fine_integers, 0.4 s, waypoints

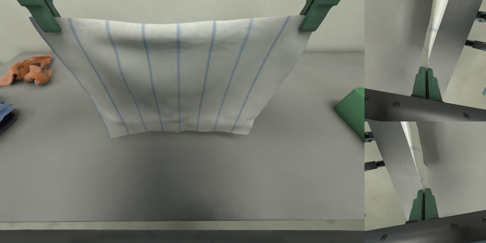R 455 -175 312, 0 0 -100, 100 1 1, 3. L 450 180 312, 0 -1 -100, -100 -1 0, 2. Base. Head 0 52. Camera 228 0 372, 62 0 -78, 0 -100 0
45476,-17452,31209,22059,22363,106,252,45021,18018,31234,22328,-22027,177,237,0,0,0,16,9015

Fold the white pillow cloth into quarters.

44575,-17464,27429,22071,22353,108,0,44046,18006,27388,22319,-22038,175,0,13,65,-1,16,9010
